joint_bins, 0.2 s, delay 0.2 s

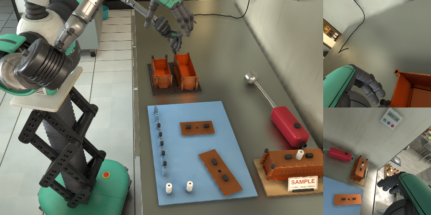R joints 123 34 -73 83 -96 103 -132, 480 -131 578, 0 0 -100, 100 0 0, 96, tips 15 -12 123, 21 106 124, 4 106 125, -13 107 122, -28 104 102. L joints 82 84 -103 107 41 -73 101, 428 506 105, 2 5 -100, -45 -89 -5, 9, tips 14 -34 124, 24 -60 126, 6 -56 125, -10 -43 56, -22 -42 51. Torso joints 384. Base. Camera 596 -900 990, -12 72 -68, 98 18 1

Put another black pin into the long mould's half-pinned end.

128 128 128 128 128 128 128 255 128 128 128 128 128 128 128 128 128 128 128 128 128 128 128 129 125 134 142 130 116 127 94 128 127 128 128 128 128 128 128 128 128 128 131 128 129 131 128 128 128 128
